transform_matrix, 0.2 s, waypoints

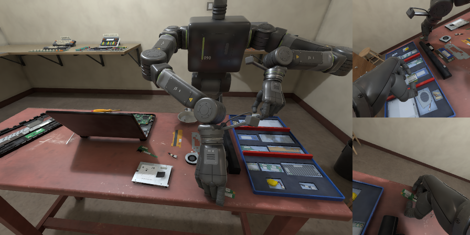R 717 -18 -4, 5 25 -97, 98 -21 -1, 19, tips 17 23 106, 17 70 107, 6 43 74, -10 40 66, -21 39 60. L 448 131 75, 0 -26 -97, -100 -3 1, 12, tips 17 -27 107, 18 -64 108, 6 -44 68, -10 -42 60, -21 -40 54. Base. Camera 976 -108 399, -84 -10 -54, -11 99 -2
right matrix: 0.201 0.978 0.048 0.717 0.945 -0.207 0.252 -0.018 0.256 -0.006 -0.967 -0.004; gripper: 0.019; thumb: 0.017 0.023 0.106; index: 0.017 0.070 0.107; middle: 0.006 0.043 0.074; ring: -0.010 0.040 0.066; little: -0.021 0.039 0.060
left matrix: 0.029 -1.000 -0.003 0.448 -0.965 -0.027 -0.259 0.131 0.259 0.010 -0.966 0.075; gripper: 0.012; thumb: 0.017 -0.027 0.107; index: 0.018 -0.064 0.108; middle: 0.006 -0.044 0.068; ring: -0.010 -0.042 0.060; little: -0.021 -0.040 0.054
base: 0.000 0.000 0.000

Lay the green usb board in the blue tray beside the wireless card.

right matrix: 0.202 0.978 0.046 0.717 0.946 -0.207 0.250 -0.018 0.255 -0.007 -0.967 -0.006; thumb: 0.017 0.025 0.107; index: 0.017 0.069 0.108; middle: 0.006 0.044 0.073; ring: -0.010 0.041 0.065
left matrix: 0.016 -1.000 0.005 0.448 -0.967 -0.017 -0.254 0.131 0.254 -0.001 -0.967 0.075; gripper: 0.009; thumb: 0.017 -0.029 0.105; index: 0.019 -0.060 0.106; middle: 0.006 -0.044 0.067; little: -0.021 -0.041 0.054
